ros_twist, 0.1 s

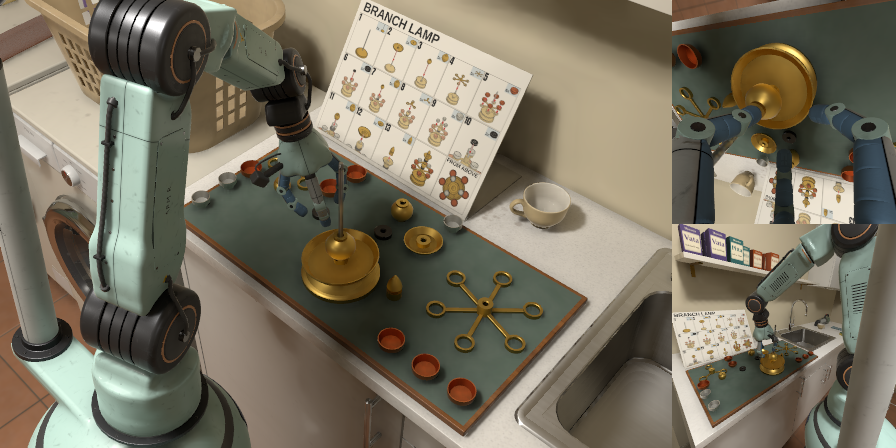R 364 42 141, 7 -29 -95, 59 78 -20, 56, tips 0 -34 146, 32 19 147, -32 19 146. Base. Camera -315 -627 1014, 53 49 -69, 68 -73 0

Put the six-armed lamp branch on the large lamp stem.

twist: {linear: {x: 0.135, y: 0.068, z: 0.020}, angular: {x: 0.39, y: -0.05, z: -0.50}}
gripper: {position: 0.048}
thumb: {thumb_x: 0.000, thumb_y: 0.000, thumb_z: 0.000}
index: {index_x: 0.000, index_y: 0.000, index_z: 0.000}
middle: {middle_x: 0.009, middle_y: -0.005, middle_z: 0.000}
cmd_vel: {linear: {x: 0.000, y: 0.000}, angular: {z: 0.00}}
